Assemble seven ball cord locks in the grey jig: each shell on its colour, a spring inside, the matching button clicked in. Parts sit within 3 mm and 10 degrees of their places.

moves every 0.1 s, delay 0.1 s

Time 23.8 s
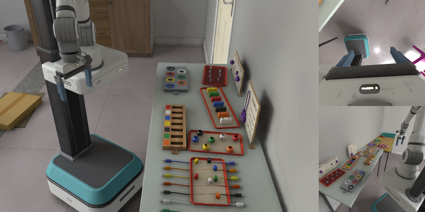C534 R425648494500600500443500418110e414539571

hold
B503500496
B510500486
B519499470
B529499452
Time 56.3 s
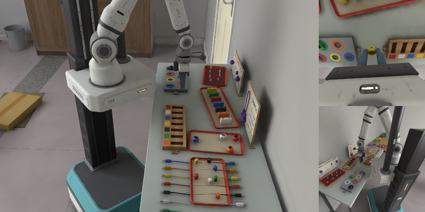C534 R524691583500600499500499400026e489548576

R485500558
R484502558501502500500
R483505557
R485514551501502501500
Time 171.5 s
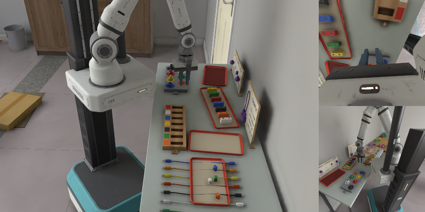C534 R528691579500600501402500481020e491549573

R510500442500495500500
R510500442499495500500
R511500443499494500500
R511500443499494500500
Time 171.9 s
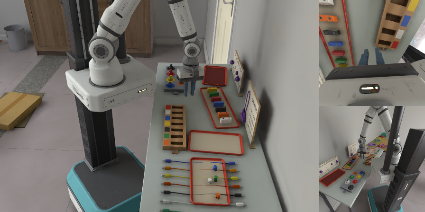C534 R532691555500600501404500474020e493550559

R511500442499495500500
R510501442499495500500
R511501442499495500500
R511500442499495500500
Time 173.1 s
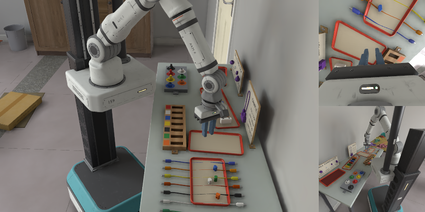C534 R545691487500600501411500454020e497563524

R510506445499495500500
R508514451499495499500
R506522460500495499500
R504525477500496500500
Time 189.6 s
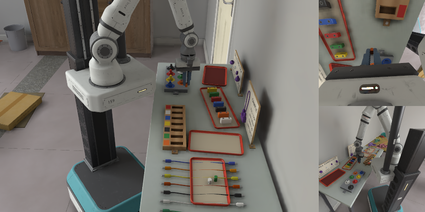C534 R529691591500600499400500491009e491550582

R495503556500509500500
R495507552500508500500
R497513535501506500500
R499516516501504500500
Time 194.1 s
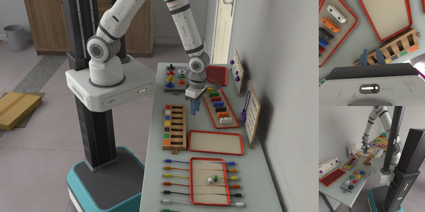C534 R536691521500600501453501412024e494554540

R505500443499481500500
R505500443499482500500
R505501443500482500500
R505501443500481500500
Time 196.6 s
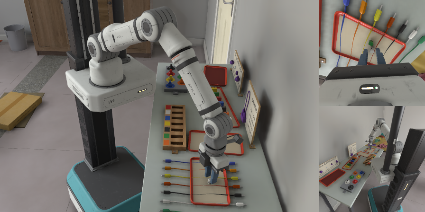C534 R543706446500600500544500410024e498587498

R500502500
hold
R500500500500500500476
hold
hold
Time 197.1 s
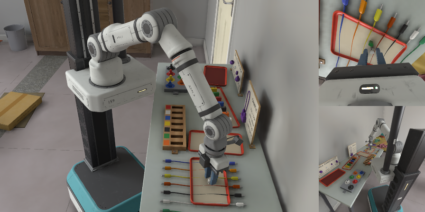C534 R544707446500600500544500410016e498588498

hold
hold
hold
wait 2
R500490500
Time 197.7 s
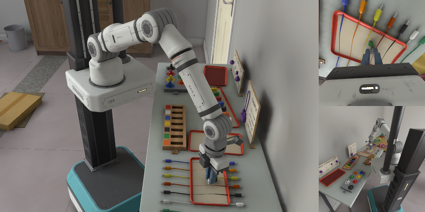C534 R544707446500600500544500410012e498588498

R500478502500501500500
R499467513500502500500
R498464527500503500500
R497472543500504500500
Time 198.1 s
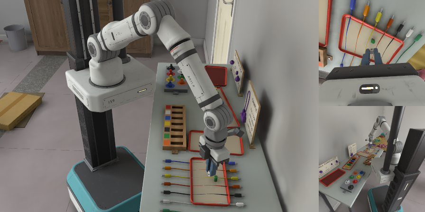C534 R543697449500600500542500409012e496582501

R497485553500504500500
R497495558501504500500
R497499558501504500500
R496500559500504500500
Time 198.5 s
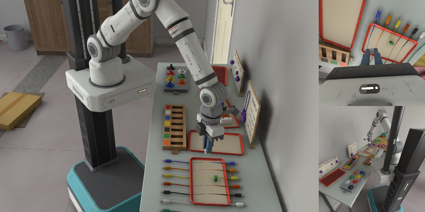C534 R541691474500600500536500407012e494566516

R496500559500504500500
R497499559501504500500
R497499558501503500500
R497500558501503500500
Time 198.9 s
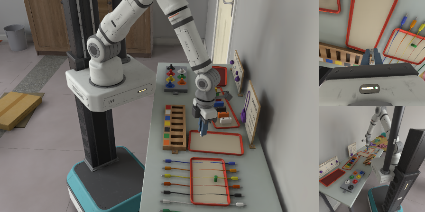C534 R540691495500600500531500405012e494560525

R496500559500504500500
R496500559500504500500
R497499559501504500500
R497499558501504500500
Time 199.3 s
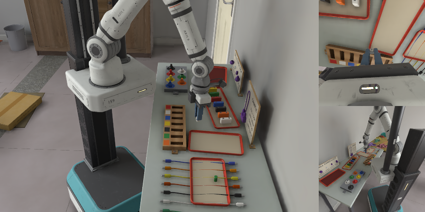C534 R538691523501600499525499403012e494554541

R497500558501504501500
R497500559500504500500
R496500559500504500500
R496500559501503500500
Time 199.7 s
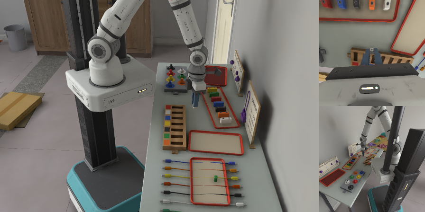C534 R536691547500600499519499402012e495551555

R497500559501503500500
R497500559501504500500
R497500559501504500500
R497500559501504500500
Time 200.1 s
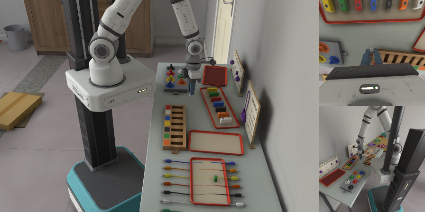C534 R534691571500600500514500401012e494550569

R497500559500504500500
R497500559500504500500
R497500559501504500500
R497500559501504500500
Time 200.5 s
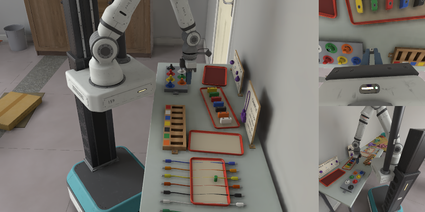C534 R532691595500600499509499400012e493551583

R497500560501504500500
R497500560501504500500
R497500559501504500500
R498500559500503500500
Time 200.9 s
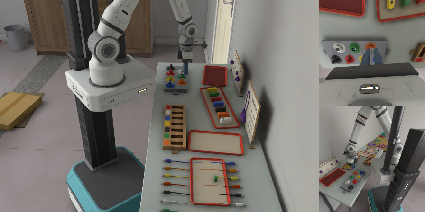C534 R530691620500600500503500400012e490553596

R498501559500503500500
R497503558501504500500
R497506552501504500500
R498512535501503500500
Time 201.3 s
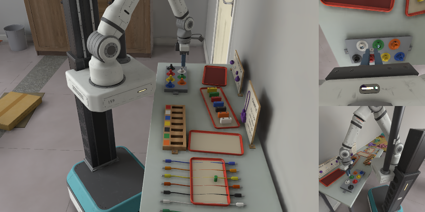C534 R529692641500600500498500400012e489557606

R500517516
R501513504
hold
hold
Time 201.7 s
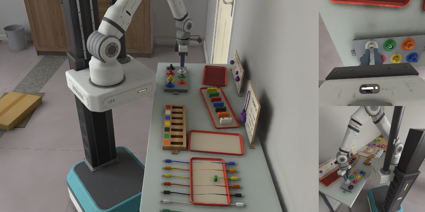C534 R528697648500600500496500400012e491562613

hold
R500505500
R500510500
R500512500
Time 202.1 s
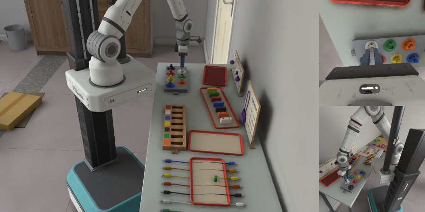C534 R528699648500600500496500400012e492563614

R500512500
R500512500
R499513500
R500513500
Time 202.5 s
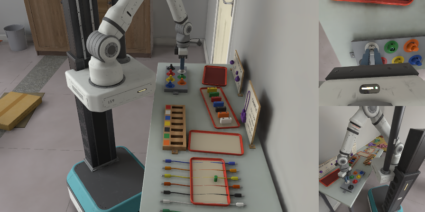C534 R528701648501600500496500400012e493565615

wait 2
R500507500
R500502500500500500511
R500500500
hold
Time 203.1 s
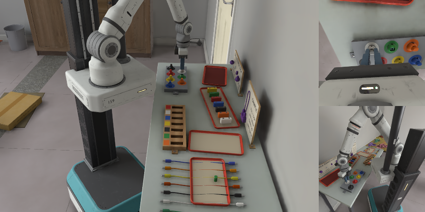C534 R529701648500600500496500400012e493565614

hold
hold
hold
R500490499500499500500
R500480495500497500500
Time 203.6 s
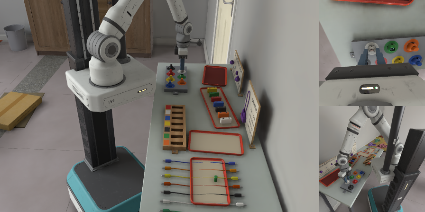C534 R528701648500600500496500400023e492564614

R502475479500494500497
R504478462500491500500
R505486449500489501500
R505494444499489500500
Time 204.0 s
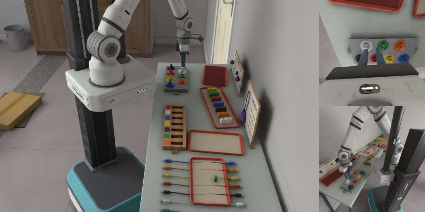C534 R530692637500600501506501400020e490556603

R506499442499489500500
R505500442499489500500
R505500442500489500500
R505500442500489500500
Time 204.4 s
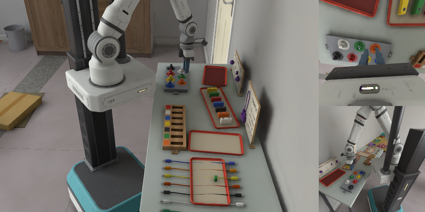C534 R532691613500600500522500402020e492552590

R506500442499489500500
R506500441499488500500
R506500442499488500500
R505500442500489500500
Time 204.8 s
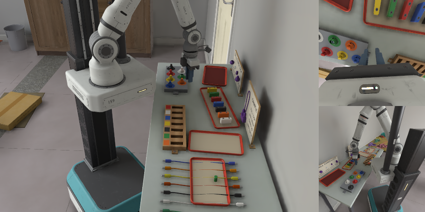C534 R535691589500600501538500407020e494551577

R505500442500489500500
R506500441499488500500
R506500441499488500500
R506501442499489500500
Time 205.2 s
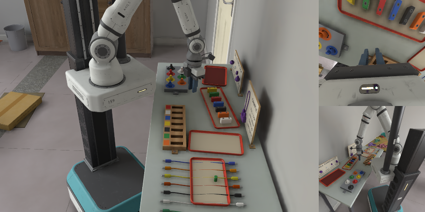C534 R537691565500600501553500415020e495551563

R505501442499489500500
R506500441499489500500
R506500441500488500500
R506500441500488500500
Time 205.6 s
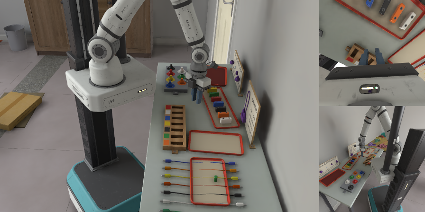C534 R539691541500600501565500424020e496553549

R506501442499489500500
R506500442499489500500
R506501442499489500500
R505500441499489500500
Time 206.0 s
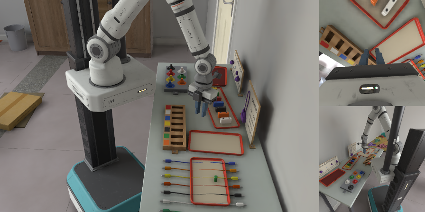C534 R542691517500600501577500436020e496556537

R505500442499488500500
R505500442500488500500
R505501442500489500500
R505501442499489500500
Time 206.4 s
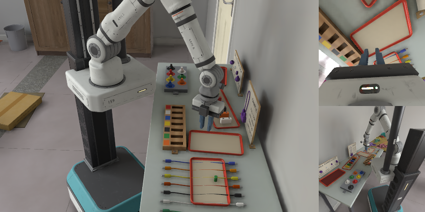C534 R544691493500600501587500450020e496563524

R506500443499489500500
R506501443500489500500
R505503442500489500500
R505506444499489499500
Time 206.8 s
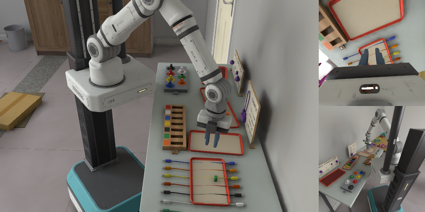C534 R547692469500600501593501464020e497572512

R504513450499489499500
R504522459500490500500
R502526476500492500500
R501523492499495500500
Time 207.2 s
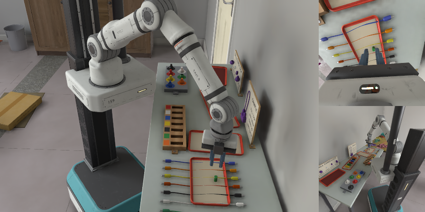C534 R549698449500600501598500479020e499585501

R500512500499497500500
R500504501
hold
hold
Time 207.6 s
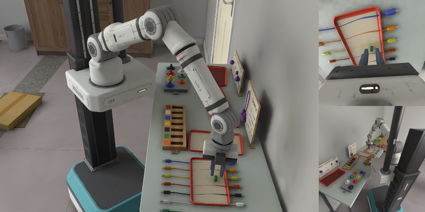C534 R549703449500600500599500483020e500587501

hold
hold
R500504500
R500508500
R499510500
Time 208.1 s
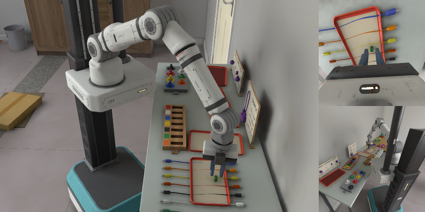C534 R549704449500600500598500483020e500588500

R499508500
hold
R500501500
R501500500500500499480
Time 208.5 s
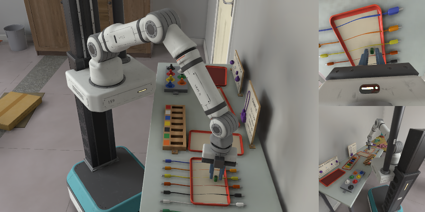C534 R549707449500600500598500483020e501589500

hold
R500500500
hold
hold
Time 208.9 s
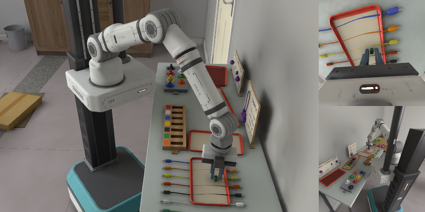C534 R549707449500600500598500483010e500589500

hold
hold
hold
R500490500
R500479502
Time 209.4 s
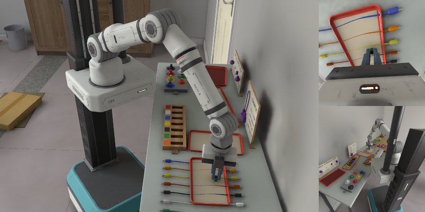C534 R549706449500600500598500483009e500588500

R499467512500499500500
R497464525
R496472540500499501500
R495485551500499501500
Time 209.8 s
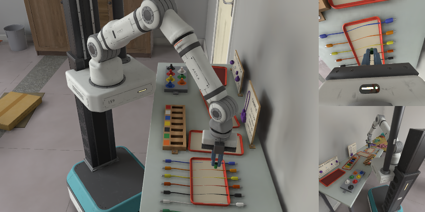C534 R548693458501600500599499484009e497575508

R495495556
R494498556500499500500
R494499557501498500500
R494500557
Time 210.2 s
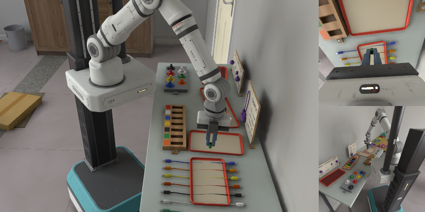C534 R545691479500600499599500485009e496567517

R495500557
R494500557500499500500
R494499557500498500500
R494499557
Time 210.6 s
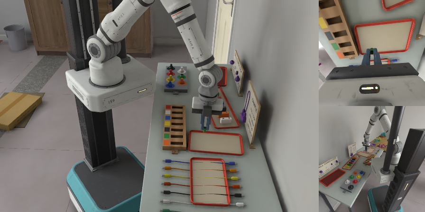C534 R542691505500600499599500487009e496558532

R495499556501499500500
R494500556501499500500
R494500557
R494500557500499500500
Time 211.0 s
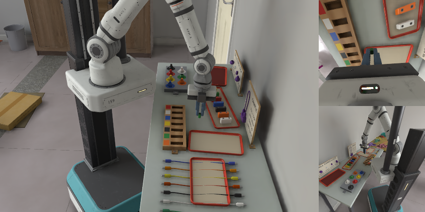C534 R540691526500600500599500489009e496554541

R495500557
R495500557501498500500
R494500557
R494500557
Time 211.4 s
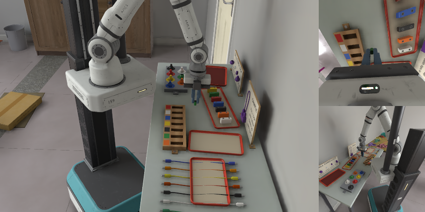C534 R537692552500600500600500491009e495551558

R494499557500499500500
R495499557
R495500557501499500500
R495500557501499500500
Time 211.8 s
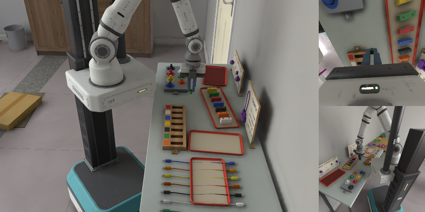C534 R534691573500600499600500492009e494550568

R494500557
R494500557500498500500
R494501557
R495500558
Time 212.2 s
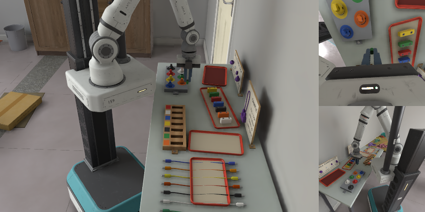C534 R531691596501600499600499494009e492550581

R495500558501499500500
R495501557
R495504555501499501500
R496507550
